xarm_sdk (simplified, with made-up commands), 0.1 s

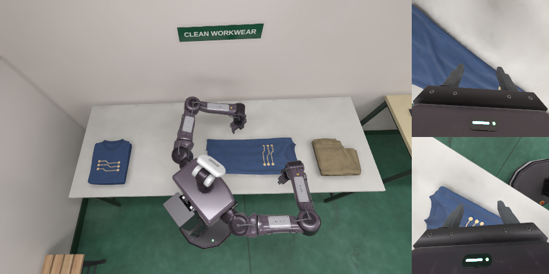R 519 -217 161, 8 -1 -100, -99 8 -8, 73. L 545 246 161, 8 -1 -100, 99 -8 8, 70. Base. Camera -59 -211 1554, 25 36 -90, 77 -64 -4
right.set_servo_cartesian([518.8, -216.8, 161.2, -175.3, 0.0, -94.6])
right.set_gripper_position(561)
left.set_servo_cartesian([545.2, 245.5, 161.2, 175.3, -0.1, 85.5])
left.set_gripper_position(541)
base.move(0.0, 0.0, 0.0)

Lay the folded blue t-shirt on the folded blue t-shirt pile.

right.set_servo_cartesian([504.9, -170.3, 157.3, -175.9, 0.4, -98.9])
left.set_servo_cartesian([555.4, 223.1, 157.4, 175.8, -0.3, 80.9])
left.set_gripper_position(572)
base.move(0.2, -0.2, 0.0)
